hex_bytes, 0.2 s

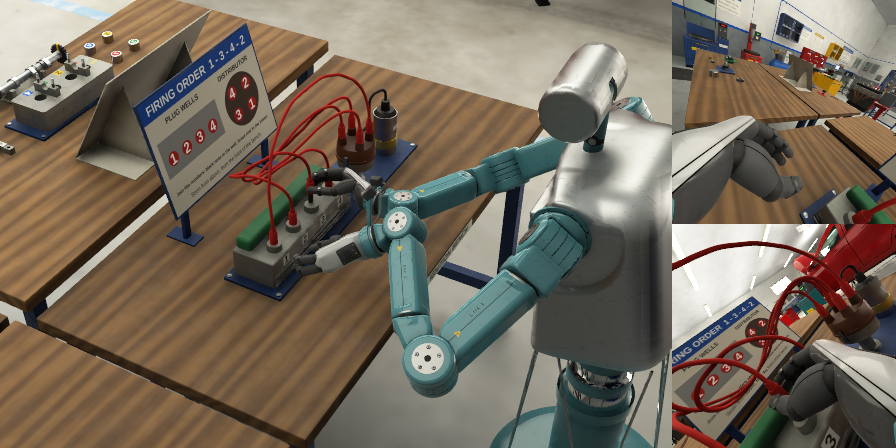R -68 1392 1864, -100 9 -4, -3 3 100, 12, tips 14 34 124, 23 61 124, 6 61 125. L -71 1335 1558, -57 54 62, 68 -12 73, 27, tips 15 -26 124, 24 -68 125, 6 -68 126. Base. Camera 2339, -1 63 78, 100 1 0

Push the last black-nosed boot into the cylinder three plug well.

7B2802804800800800FF780D7FE804800800800800800800800800800800800800B77800800800800800800800800800800800800
